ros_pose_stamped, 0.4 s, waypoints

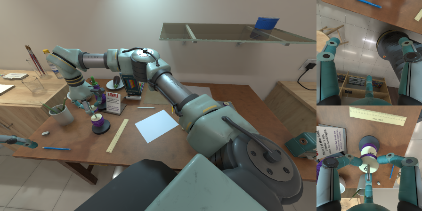R 599 -76 146, 0 -1 -100, -24 97 -1, 40, tips 0 -26 131, 26 13 134, -26 13 134. L 479 202 210, 0 0 -100, 0 -100 0, 142, tips 0 82 147, 71 -41 147, -71 -41 147. Base. Head -41 43. Camera 89 -53 548, 55 -48 -68, -66 -75 0
right_pose: {position: {x: 0.5993, y: -0.0760, z: 0.1464}, orientation: {x: 0.121, y: -0.993, z: 0.004, w: 0.000}}
right_gripper: {position: 0.0403}
right_thumb: {thumb_x: 0.0000, thumb_y: -0.0256, thumb_z: 0.1306}
right_index: {index_x: 0.0263, index_y: 0.0129, index_z: 0.1337}
right_middle: {middle_x: -0.0262, middle_y: 0.0135, middle_z: 0.1337}
left_pose: {position: {x: 0.4794, y: 0.2015, z: 0.2102}, orientation: {x: 1.000, y: 0.000, z: -0.001, w: 0.001}}
left_gripper: {position: 0.1421}
left_thumb: {thumb_x: 0.0000, thumb_y: 0.0820, thumb_z: 0.1466}
left_index: {index_x: 0.0711, index_y: -0.0410, index_z: 0.1465}
left_middle: {middle_x: -0.0711, middle_y: -0.0410, middle_z: 0.1465}
base: {forward: 0.0000, left: 0.0000, turn_left: 0.000}
head: {pan: -0.719, tilt: 0.751}

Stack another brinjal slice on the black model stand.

right_pose: {position: {x: 0.6003, y: -0.0782, z: 0.1073}, orientation: {x: 0.120, y: -0.993, z: 0.004, w: -0.001}}
right_gripper: {position: 0.0388}
right_thumb: {thumb_x: 0.0000, thumb_y: -0.0293, thumb_z: 0.1341}
right_index: {index_x: 0.0255, index_y: 0.0149, index_z: 0.1350}
right_middle: {middle_x: -0.0255, middle_y: 0.0147, middle_z: 0.1350}
left_pose: {position: {x: 0.4797, y: 0.2010, z: 0.2101}, orientation: {x: 1.000, y: 0.000, z: -0.001, w: 0.000}}
base: {forward: 0.0001, left: 0.0001, turn_left: 0.000}
